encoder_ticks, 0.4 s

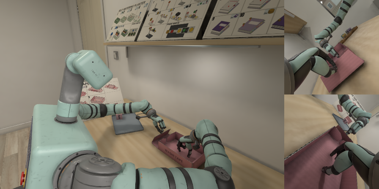R joints 84 45 -59 74 130 -81 -35, 600 -77 774, 0 1 -100, -11 99 0, 26, tips 12 12 104, 13 65 105, 5 36 62. L joints 65 51 -39 86 137 -63 -44, 586 81 816, 5 -49 -87, -8 86 -49, 0, tips 13 -32 101, 16 -41 99, 5 -37 60. Torso joints 113. Base. Camera 74 -505 1314, 51 79 -32, 84 -55 -2
3005,2562,1381,2890,3531,1121,1655,26,12,12,104,13,65,105,5,36,62,2788,2633,1600,3032,3611,1328,1547,0,13,-32,101,16,-41,99,5,-37,60,113,0,0,2048

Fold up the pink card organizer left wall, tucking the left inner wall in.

2997,2557,1378,2883,3523,1124,1646,11,15,20,103,15,58,104,5,36,62,2763,2600,1631,3022,3627,1349,1506,20,12,-17,105,13,-62,105,5,-37,63,112,0,0,2048
